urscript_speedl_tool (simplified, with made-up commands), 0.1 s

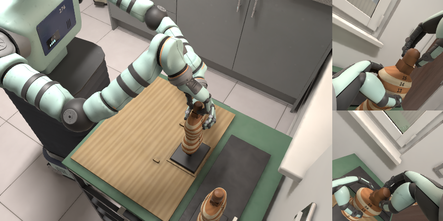R 84 681 486, 0 100 0, 83 0 -56, 17, tips 9 24 104, 21 57 106, 5 49 103. L 88 760 492, -48 21 -85, -87 0 49, 47, tips 14 -9 104, 20 -68 105, 6 -70 105. Base. Camera 983, 0 82 57, 100 1 0

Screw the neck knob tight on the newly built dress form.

right: speedl(in_tool([0.000, 0.000, 0.000, 0.00, 0.00, 0.00]), a=5)
right: rq_move(160)
right: set_thumb([0.009, -0.060, 0.000])
right: set_index([-0.001, 0.042, 0.000])
right: set_middle([0.005, 0.073, 0.012])
left: speedl(in_tool([0.000, 0.000, 0.000, 0.00, 0.00, 0.00]), a=5)
left: rq_move(154)
left: set_thumb([0.001, -0.018, 0.000])
left: set_index([0.000, 0.000, 0.000])
left: set_middle([0.000, 0.000, 0.000])
set_base([0.000, 0.000, 0.00])
